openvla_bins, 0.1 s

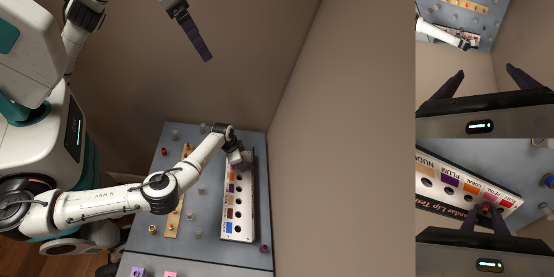R 144 112 946, 37 52 77, -17 -78 60, 38. L -23 -261 596, 44 44 78, -28 -76 59, 128. Base. Camera 858, 5 -62 -79

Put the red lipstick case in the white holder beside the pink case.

127 122 121 128 128 126 76 128 128 128 128 128 128 255 128 128 128
